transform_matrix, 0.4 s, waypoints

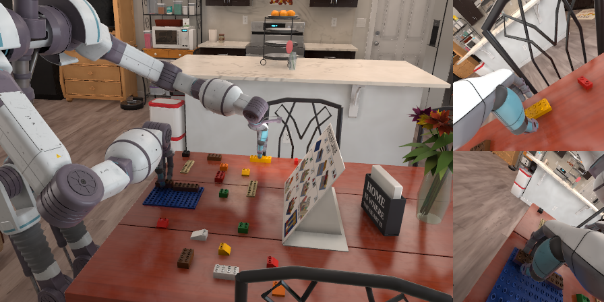R 327 244 819, 1 0 -100, -13 99 0, 25, tips 22 35 153, 34 80 154, 9 80 154. L 627 630 825, 0 0 -100, 11 -99 0, 58, tips 21 -19 154, 34 -97 155, 9 -98 155. Base. Camera 905 -961 1452, -25 90 -36, 96 27 1
right matrix: -0.991 -0.131 0.009 0.327 -0.131 0.991 -0.003 0.244 -0.009 -0.005 -1.000 0.819; gripper: 0.025; thumb: 0.022 0.035 0.153; index: 0.034 0.080 0.154; middle: 0.009 0.080 0.154
left matrix: 0.994 0.110 -0.001 0.627 0.110 -0.994 -0.003 0.630 -0.001 0.003 -1.000 0.825; gripper: 0.058; thumb: 0.021 -0.019 0.154; index: 0.034 -0.097 0.155; middle: 0.009 -0.098 0.155
base: 0.000 0.000 0.000

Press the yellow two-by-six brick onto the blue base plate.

right matrix: -0.990 -0.140 0.001 0.333 -0.140 0.990 -0.007 0.245 0.000 -0.007 -1.000 0.813; gripper: 0.010; thumb: 0.026 0.069 0.140; index: 0.031 0.062 0.148; middle: 0.008 0.063 0.147
left matrix: 0.994 0.110 -0.001 0.628 0.110 -0.994 -0.003 0.631 -0.001 0.003 -1.000 0.802; gripper: 0.034; thumb: 0.021 -0.034 0.154; index: 0.034 -0.085 0.155; middle: 0.009 -0.084 0.155
